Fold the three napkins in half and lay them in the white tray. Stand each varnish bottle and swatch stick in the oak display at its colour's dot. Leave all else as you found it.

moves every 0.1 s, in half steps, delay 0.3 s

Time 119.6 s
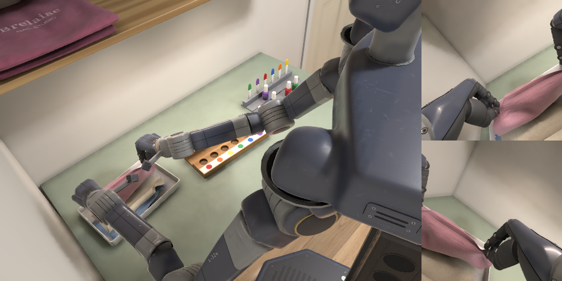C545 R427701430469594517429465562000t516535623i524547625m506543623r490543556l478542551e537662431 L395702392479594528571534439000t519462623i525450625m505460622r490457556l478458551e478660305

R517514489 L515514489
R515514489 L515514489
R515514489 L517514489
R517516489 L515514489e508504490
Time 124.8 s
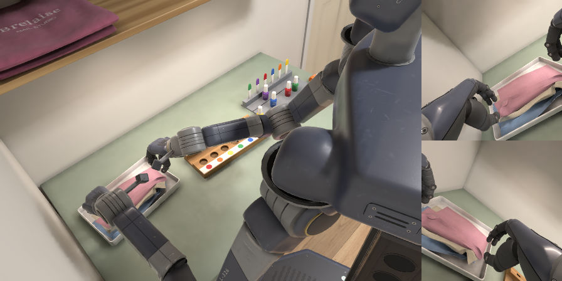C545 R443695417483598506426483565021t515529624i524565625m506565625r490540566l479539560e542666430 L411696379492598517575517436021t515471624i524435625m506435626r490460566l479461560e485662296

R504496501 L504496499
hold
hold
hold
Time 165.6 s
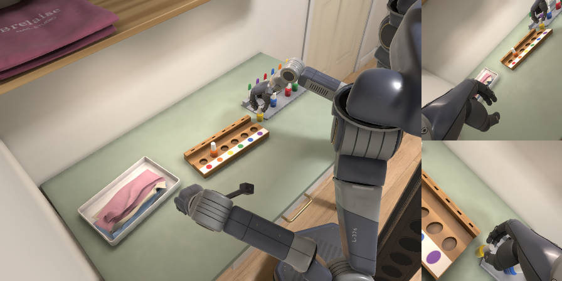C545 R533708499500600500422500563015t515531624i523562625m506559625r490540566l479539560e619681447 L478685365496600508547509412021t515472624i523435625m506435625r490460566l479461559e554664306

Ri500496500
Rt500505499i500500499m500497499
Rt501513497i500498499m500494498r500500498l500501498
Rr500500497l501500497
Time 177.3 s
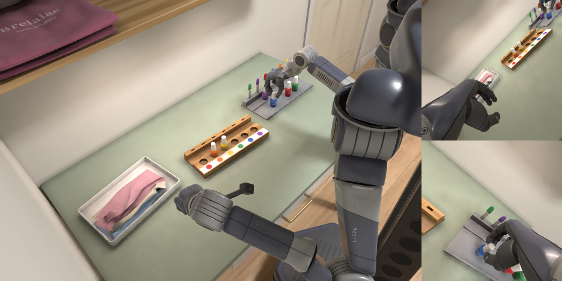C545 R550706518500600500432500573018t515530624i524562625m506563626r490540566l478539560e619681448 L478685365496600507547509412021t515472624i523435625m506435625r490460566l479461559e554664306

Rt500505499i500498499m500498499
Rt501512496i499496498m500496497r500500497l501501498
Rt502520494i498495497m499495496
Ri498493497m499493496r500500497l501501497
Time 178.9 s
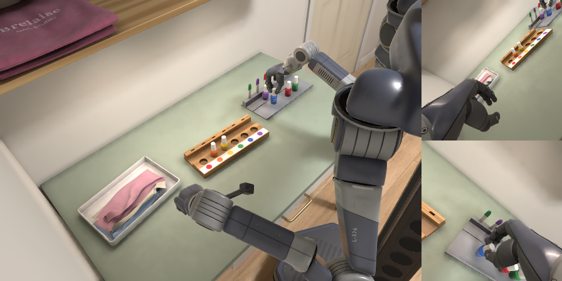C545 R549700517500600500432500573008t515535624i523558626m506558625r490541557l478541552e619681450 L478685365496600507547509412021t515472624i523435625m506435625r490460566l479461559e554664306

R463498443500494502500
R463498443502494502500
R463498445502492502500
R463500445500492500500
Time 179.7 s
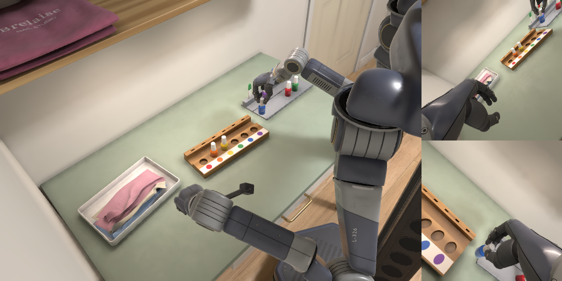C545 R533696494499600501426498567008t515535624i523558626m506558625r490543556l478542551e618681450 L478685365496600507547509412021t515472624i523435625m506435625r490460566l479461559e554664306

R463500445502494502500
R464500447502494502500
R468508456500494502500
R474518468
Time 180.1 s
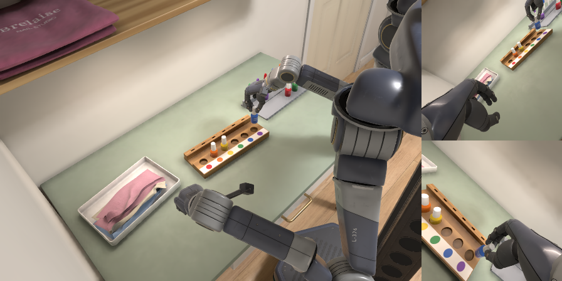C545 R525696482498600501423497564008t515535624i523558626m506558625r490543556l478542551e616680453 L478685365496600507547509412021t515472624i523435625m506435625r490460566l479461559e554664306

R482520480
R490516490
R497508495
hold
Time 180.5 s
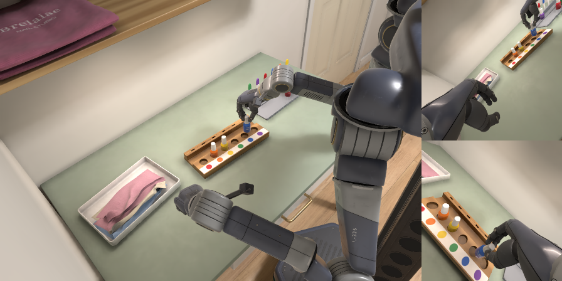C545 R517698472497600502421496561008t515535624i523558626m506558625r490543556l478542551e612679456 L478685365496600508547509412021t515472624i523435625m506435625r490460566l479461559e554664306

R502500500
hold
hold
R504500501502500500500
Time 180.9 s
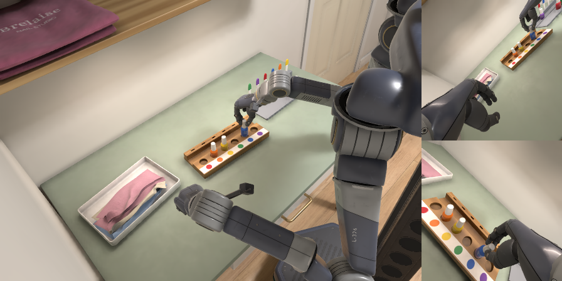C545 R515700470497600502421496561008t515535624i523558626m506558625r490543556l478542551e611679456 L478685365496600508547509412021t515472624i523435625m506435625r490460566l479461559e554664306

R504502501
R502504500
R502506500
R502508500
R502508500502500500500
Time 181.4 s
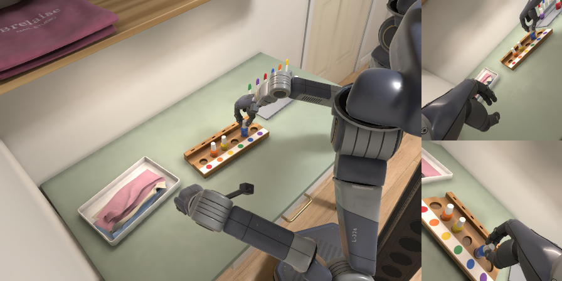C545 R515701470496600502421496561008t515535624i523558626m506558625r490543556l478542551e612679456 L478685365496600508547509412021t515472624i523435625m506435625r490460566l479461559e554664306

R502508500
R502508500500500500500
R502508500
R502508500
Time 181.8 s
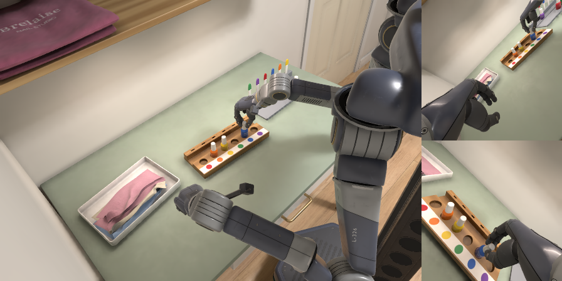C545 R515703470497600503421495561008t515535624i523558626m506558625r490543556l478542551e612680455 L478685365496600508547509412021t515472624i523435625m506435625r490460566l479461559e554664306

R504506501
Rt500515494
R502500500
hold
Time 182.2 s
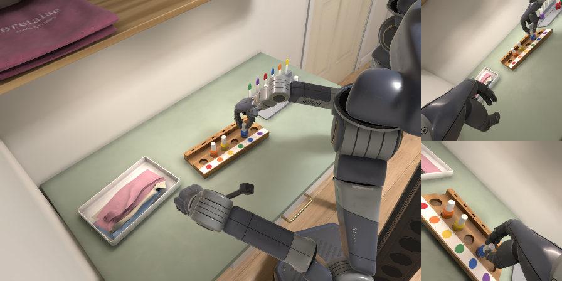C545 R515705470497600503421496561008t515535624i523558626m506558625r490543556l478542551e613680455 L478685365496600508547509412021t515472624i523435625m506435625r490460566l479461559e554664306

R502500500
hold
Rt500512497i499494498m500494498
Rt500504499i500498499m500498499
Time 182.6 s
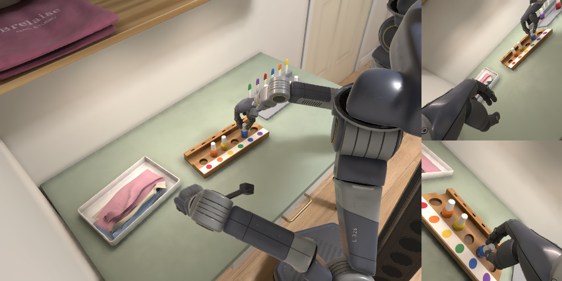C545 R515705470497600503421495561008t514534624i523557625m506558625r490543556l478542551e613680454 L478685365496600508547509412021t515472624i523435625m506435625r490460566l479461559e554664306

Rt500499500i500501500m500501500
Rt500498500i500502500m500502500
Rt500497500i499503500m500503500
Rt500496500i500504500m500504500
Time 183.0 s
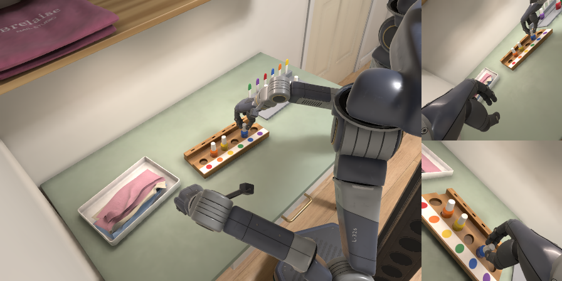C545 R515705470497600503421495561009t514534624i524557625m506558625r490543556l478542551e613680454 L478685365496600508547509412021t515472624i523435625m506435625r490460566l479461559e554664306

Rt500490500i500512500m500511500r500500503l500498504
Rt501493500i500510500r500499504l500499503
Rr500498507l501498506
Ri500502500r500499504l501500503
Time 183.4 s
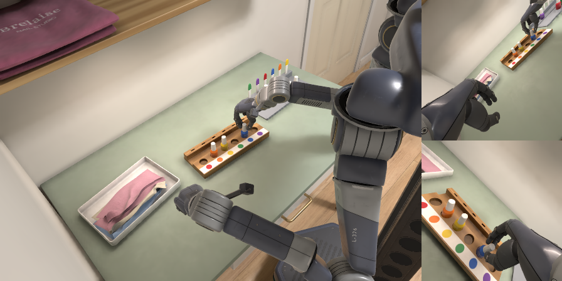C545 R515705470497600503421496561016t514530624i523561625m506562625r490543556l478542551e613680454 L478685365496600508547509412021t515472624i523435625m506435625r490460566l479461559e554664306

Rr500501503l500500503
R502496500r500500502l500500502
R502492500r500500502
R502486500
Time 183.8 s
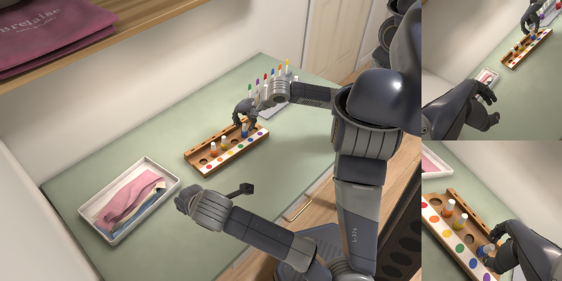C545 R515705470497600503421496561033t515523624i523571625m506571626r490541562l479540556e613680454 L478685365496600508547509412021t515472624i523435625m506435625r490460566l479461559e554664306

R502482500r500499501l501500501
R502478500r500499501
R502476500r500499501
R502476500
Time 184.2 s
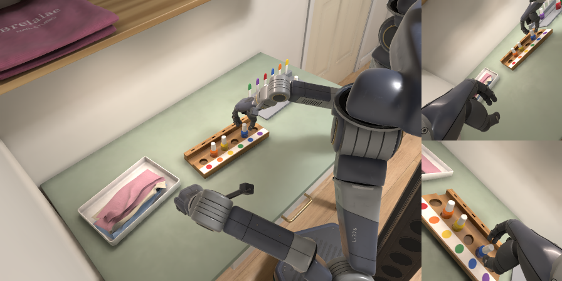C545 R515704470497600503421495561033t515523624i523571626m506571626r490541565l478540558e613680455 L478685365496600508547509412021t515472624i523435625m506435625r490460566l479461559e554664306

R502480498
R502486500
R502490500
hold
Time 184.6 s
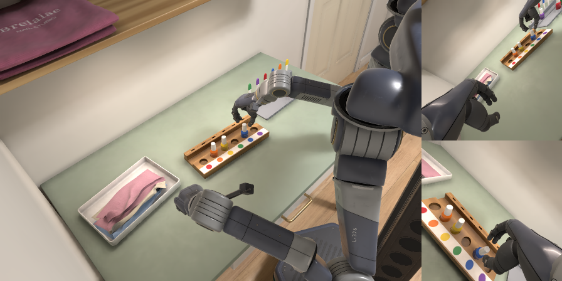C545 R515699470497600503421495561033t515523624i523571626m506571626r490540566l479540559e611679457 L478685365496600508547509412021t515472624i523435625m506435625r490460566l479461559e554664306

R504498501
hold
hold
R510498510
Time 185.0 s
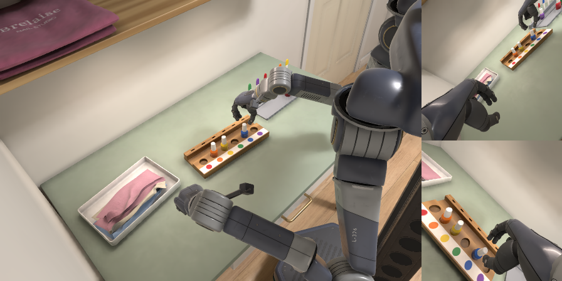C545 R515697470497600503421495561033t515523624i523571626m506571626r490540566l479540559e610679458 L478685365496600508547509412021t515472624i523435625m506435625r490460566l479461559e554664306

R518498520500502500500
R528496532500504500500
R536494542500504500500
R546494553498506500500
R553494560498506500500
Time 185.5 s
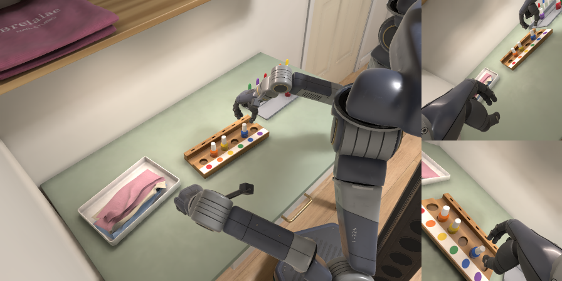C545 R517697472497600503421496561033t515523624i523571626m506571626r490540566l479540559e611679457 L478685365496600508547509412021t515472624i523435625m506435625r490460566l479461559e554664306

R554492565500506498500
R554492565500506498500
R556494565498506500500
R556494563498506500500
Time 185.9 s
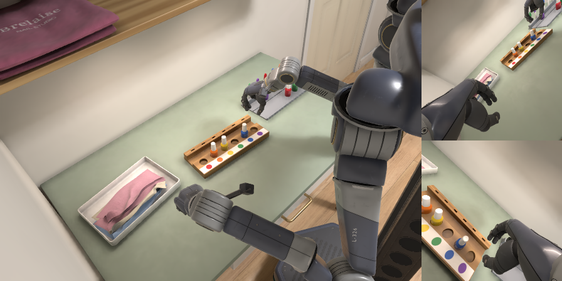C545 R526695484497600502423496564033t515523624i523571626m506571626r490540566l479540559e617680452 L478685365496600508547509412021t515472624i523435625m506435625r490460566l479461559e554664306

R554494563500508498500
R554498565500508498500
R554500565498506500500
R556502565498506500500
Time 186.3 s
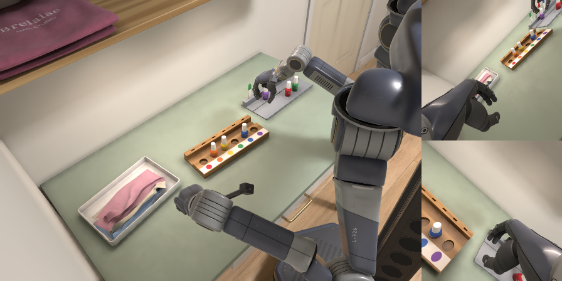C545 R538694498498600502426497568033t515523624i523571626m506571626r490540566l479540559e619681448 L478685365496600508547509412021t515472624i523435625m506435625r490460566l479461559e554664306

R556504565500506498500e505498515
R554502565500506498500
R554502563500508500500
R554504563500508500500
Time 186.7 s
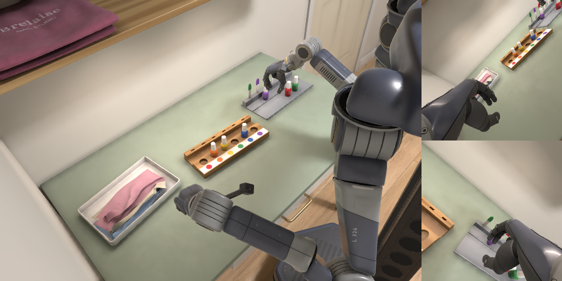C545 R550694513499600501430499572033t515523624i523571626m506571626r490540566l479540559e619681449 L478685365496600508547509412021t515472624i523435625m506435625r490460566l479461559e554664306

R554510563498506498500
R549518557498506500500
R531534535500504500500
R515546515
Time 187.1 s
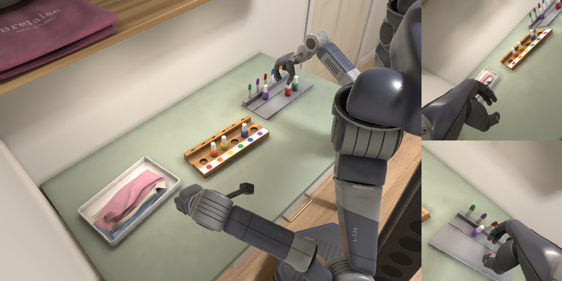C545 R561695527500600501434499575033t515523624i523571626m506571626r490540566l479540559e620680453 L478685365496600507547509412021t515472624i523435625m506435625r490460566l479461559e554664306

R505542503
R502530498
R500516498
hold
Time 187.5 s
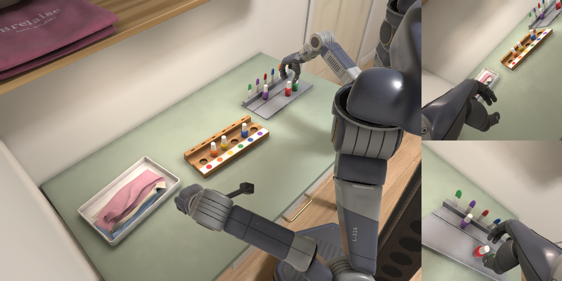C545 R568702536500600500436501577033t515523624i523571626m506571626r490540566l479540559e620680454 L478685366496600507547509412021t515472624i523435625m506435625r490460566l479461559e554664306

hold
hold
hold
hold
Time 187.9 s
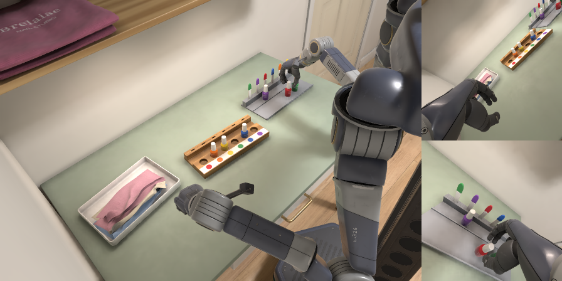C545 R568706535500600500436500577033t515523624i523571626m506571626r490540566l479540559e620680452 L478685366496600507547509412021t515472624i523435625m506435625r490460566l479461559e554664306

hold
R500498500
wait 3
Rt500504501i500495500m500495500
hold
Rt500504500i500494500m500495500
Rt500506500i500494500m500494500
Ri500494500m500495500
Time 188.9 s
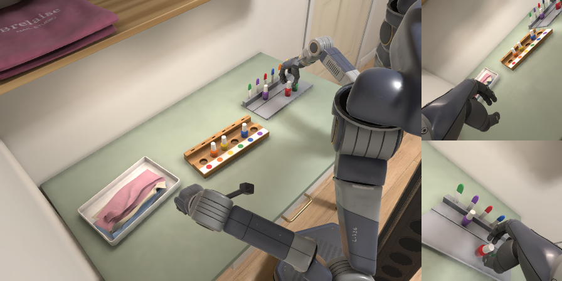C545 R568706535500600500436500577031t515524624i523570626m506570626r490540566l479540559e620680453 L478685365496600507547509412021t515472624i523435625m506435625r490460566l479461559e554664306

Rt500505500i500494500m500494500
Rt500505500i500494500m500494500
Rt500505500i500494500m500494500
Rt500500499i500499499m500497499
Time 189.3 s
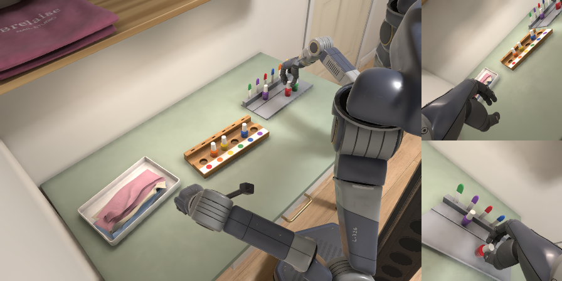C545 R568706536500600500436500577015t515531625i523561626m506562626r490540566l479540559e620680453 L478685365496600507547509412021t515472624i523435625m506435625r490460566l479461559e554664306

R502500498t500508497i499496498m500497498
Rt501515495i499494497m500495497r500500497l500500498
Rt502518495i499492498m500494497
Rt502516495r500500497l501500497
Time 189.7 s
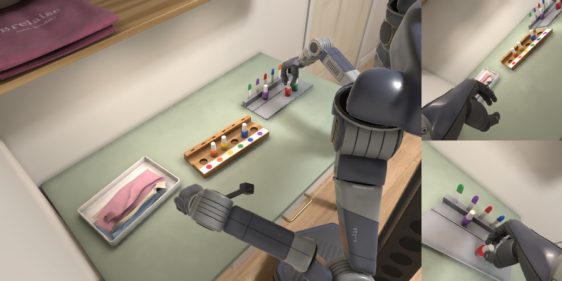C545 R568706536500600500436500577011t515532625i524558626m506557626r490540566l479540559e620680453 L478685365496600507547509412021t515472624i523435625m506435625r490460566l479461559e554664306

Ri498492497r500500497
Rl501500498
Rr500500497l500500498
hold
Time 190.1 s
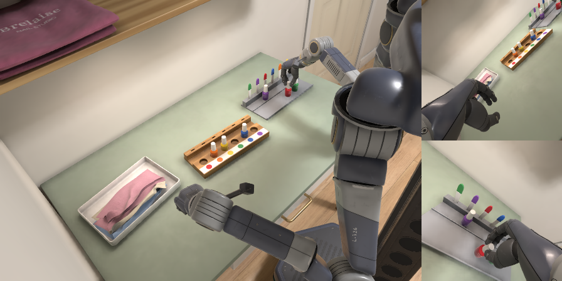C545 R568706535500600500436500577008t515535624i525558626m506558625r490540563l479540556e620680452 L478685365496600507547509412021t515472624i523435625m506435625r490460566l479461559e554664306

R502494498r500501497l500500498
R502484498
R501468496t502514495r500501498l500501498
R499456494
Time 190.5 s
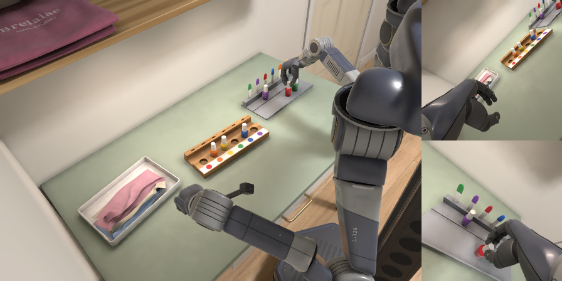C545 R568706535500600500436500577008t515535624i524558626m506558625r490540559l479540554e620680452 L478685365496600507547509412021t515472624i523435625m506435625r490460566l479461559e554664306

R491452486
R476456468500496500500r499501499l500501499
R462466455500494500500
R454476449500494500500
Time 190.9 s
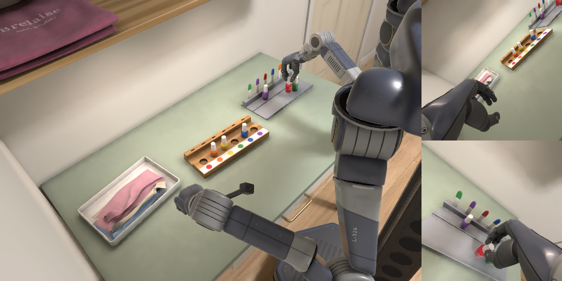C545 R568699534500600500436500577008t515535624i524558626m506557625r490541557l479541552e620680454 L478685366496600507547509412021t515472624i523435625m506435625r490460566l479461559e554664306

R450484448500494500500r500502499
R450486446498492500500
R452484447498492502500
R452484449500494502500
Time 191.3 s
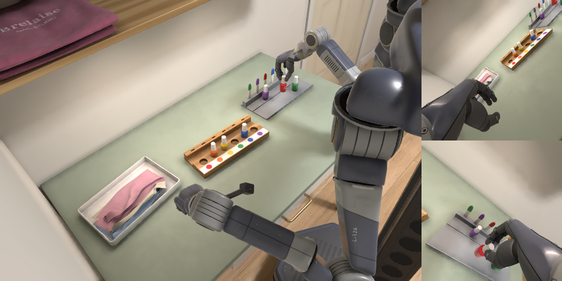C545 R559692525500600501433500574008t515535624i524558626m506557625r490542556l478542551e619680455 L478685365496600507547509412021t515472624i523435625m506435625r490460566l479461559e554664306

R452484449500494500500
R452484449500494500500e494498519
R452484449500492502500e491496523
R452486449500492502500t502515495i498491497m500493496
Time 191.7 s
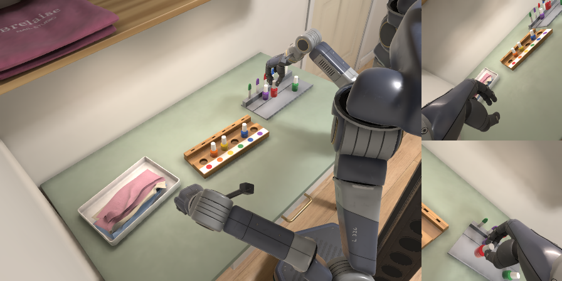C545 R547689513500600500429500571008t515535624i524558626m506557625r490543556l478542551e617680455 L478685365496600507547509412021t515472624i523435625m506435625r490460566l479461559e554664306

R450486446500494500500t502516495m499492496
R452484447500494500500
R452484447500494500500
R450488448500492502500t502516494i498490496
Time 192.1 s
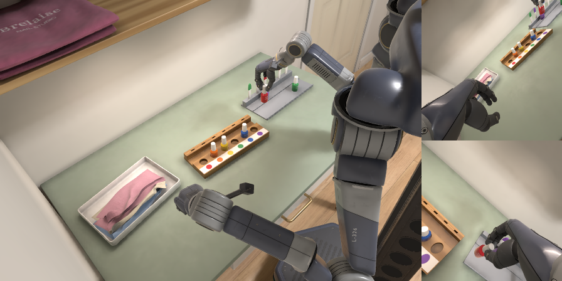C545 R536686501500600500426500567008t515535624i524558626m506557625r490543556l478542551e615679459 L478685365496600507547509412021t515472624i523435625m506435625r490460566l479461559e554664306

R450492448500492502500
R452496447500494500500
R452498447500494500500
R450498448500494502500
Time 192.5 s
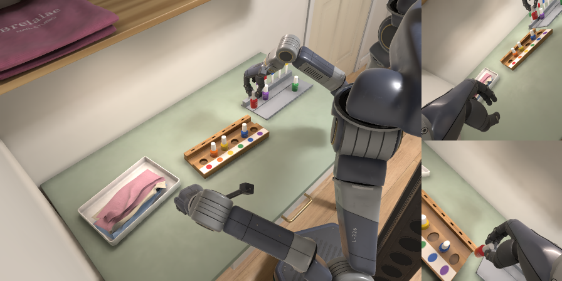C545 R525683490500600500422499563007t515535624i525558626m505557625r490543556l478542551e609677464 L478685365496600507547509412021t515472624i523435625m506435625r490460566l479461559e554664306

R450498448500494502500e464484517
R450498446500494502500e460482516
R452498447502494502500
R452500447502492502500
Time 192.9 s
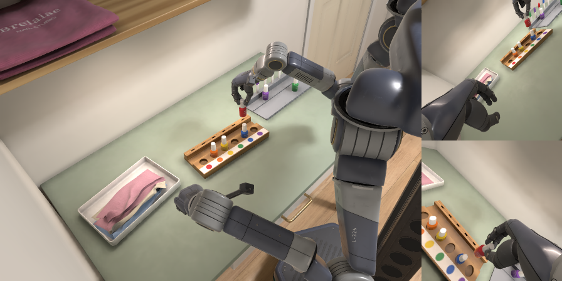C545 R513683478500600501420499559007t515535624i525558625m505557625r490543556l478542551e601675467 L478685365496600507547509412021t515472624i523435625m506435625r490460566l479461559e554664306

R450498448500492502500
R450498448500494502500
R452498449500494502500
R452498447500494502500
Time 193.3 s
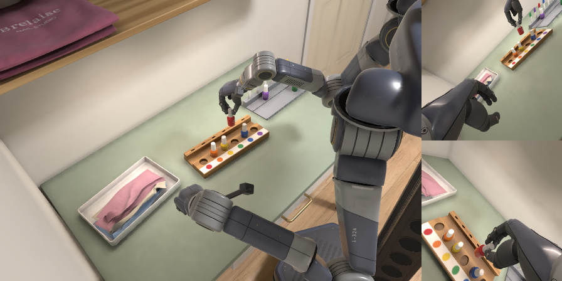C545 R502683466499600501416498555007t515535624i525558625m505556625r490543556l478542551e592671469 L478685365496600507547509412021t515472624i523435625m506435625r490460566l479461559e554664306

R452498447502494502500
R452498449502494502500i497489496
R452500449500492502500
R452504449500492502500e454470484
